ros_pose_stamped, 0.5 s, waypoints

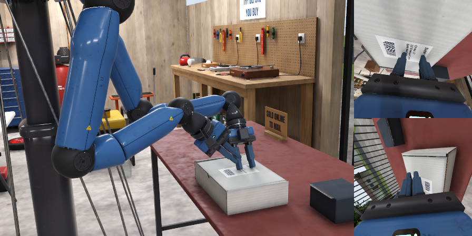R 411 -131 163, 71 3 -70, -70 -2 -72, 7. L 493 -30 92, 2 -48 -88, 100 4 1, 35. Base. Camera 3 -1105 527, 23 95 -22, 97 -25 -5
right_pose: {position: {x: 0.4113, y: -0.1313, z: 0.1633}, orientation: {x: -0.663, y: 0.640, z: -0.268, w: 0.281}}
right_gripper: {position: 0.0066}
left_pose: {position: {x: 0.4925, y: -0.0304, z: 0.0922}, orientation: {x: 0.673, y: 0.697, z: -0.168, w: 0.179}}
left_gripper: {position: 0.0354}
base: {forward: 0.0000, left: 0.0000, turn_left: 0.000}

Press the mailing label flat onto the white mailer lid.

right_pose: {position: {x: 0.4210, y: -0.1967, z: 0.1826}, orientation: {x: -0.677, y: 0.652, z: -0.236, w: 0.246}}
right_gripper: {position: 0.0083}
left_pose: {position: {x: 0.4832, y: -0.0309, z: 0.1049}, orientation: {x: 0.673, y: 0.698, z: -0.171, w: 0.175}}
left_gripper: {position: 0.0297}
